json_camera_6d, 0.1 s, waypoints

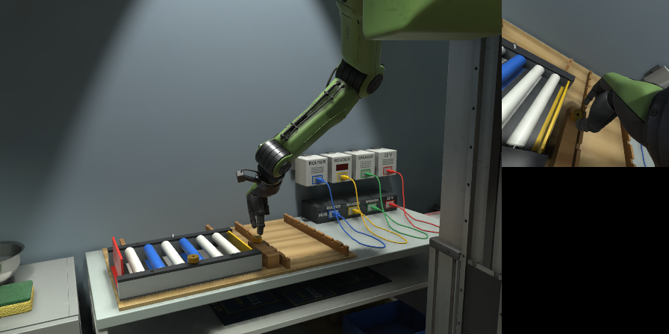R 16 155 1099, 2 98 18, -26 -17 95, 22, tips 15 21 125, 15 72 125, 6 43 74, -10 40 66. Base. Camera 437, -3 -98 -18
{"arm": {"position": [0.016, 0.155, 1.099], "rotation": [-0.964, 0.071, -0.256, -0.265, -0.166, 0.950], "gripper": 0.022, "thumb": [0.015, 0.021, 0.125], "index": [0.015, 0.072, 0.125], "middle": [0.006, 0.043, 0.074], "ring": [-0.010, 0.040, 0.066]}, "base": [0.000, 0.000, 0.000]}

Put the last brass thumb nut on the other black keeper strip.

{"arm": {"position": [0.017, 0.177, 1.102], "rotation": [-0.992, 0.047, -0.121, -0.127, -0.175, 0.976], "gripper": 0.022, "thumb": [0.014, 0.021, 0.124], "index": [0.015, 0.073, 0.125], "middle": [0.006, 0.043, 0.074], "ring": [-0.010, 0.040, 0.067]}, "base": [0.000, 0.000, 0.000]}
